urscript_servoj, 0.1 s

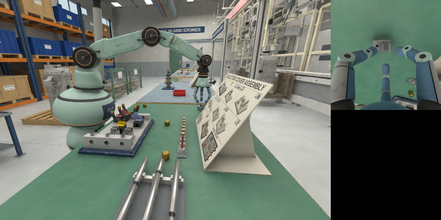R joints -15 62 51 -2 62 108, 642 176 876, -1 -1 -100, -2 -100 1, 42, tips 0 -29 146, 25 15 146, -25 15 146. Torso joints 305. Base. Camera 545 -847 1120, -14 95 -29, 99 14 -2
servoj([-0.2652, 1.0870, 0.8871, -0.0391, 1.0815, 1.8774])
rq_move(180)
set_thumb([0.000, -0.029, 0.146])
set_index([0.025, 0.015, 0.146])
set_middle([-0.025, 0.015, 0.146])
set_torso([0.305])
set_base([0.000, 0.000, 0.0000])

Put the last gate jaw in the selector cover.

servoj([-0.2647, 1.1195, 0.8832, -0.0402, 1.0508, 1.8595])
rq_move(181)
set_thumb([0.000, -0.028, 0.146])
set_index([0.026, 0.015, 0.147])
set_middle([-0.025, 0.014, 0.147])
